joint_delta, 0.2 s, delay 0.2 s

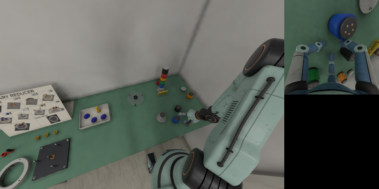R joints 45 38 137 100 30 -148, 287 -175 25, 35 24 -91, 93 2 37, 41, tips 0 -27 146, 26 16 147, -24 14 147. Torso joints 286. Base. Camera 45 198 748, 58 -10 -81, -17 -99 0

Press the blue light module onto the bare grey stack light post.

R498495503501496501483t500500500i497498499m500500499 B500500500
